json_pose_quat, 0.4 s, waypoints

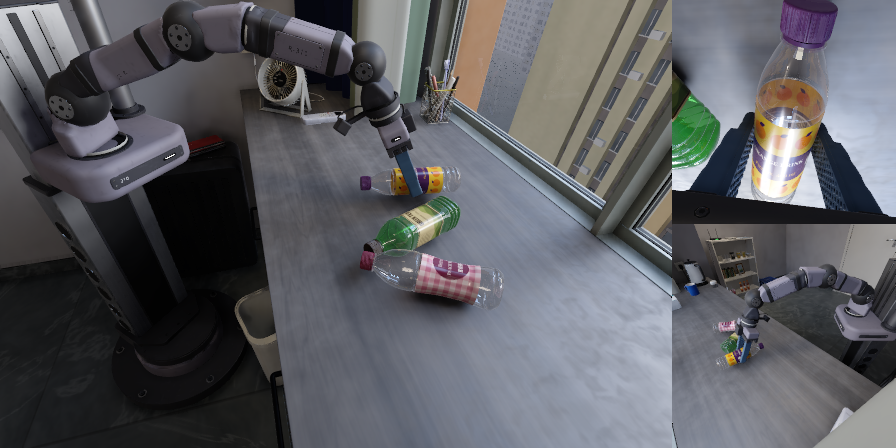R 682 297 802, 35 25 -90, -57 82 1, 52. Camera 860 -346 1219, -38 67 -64, 86 50 1
{"arm": {"position": [0.682, 0.297, 0.802], "rotation": [0.211, -0.292, 0.930, 0.069], "gripper": 0.052}}

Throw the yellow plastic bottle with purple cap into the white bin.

{"arm": {"position": [0.656, 0.272, 0.862], "rotation": [0.208, -0.293, 0.931, 0.068], "gripper": 0.044}}
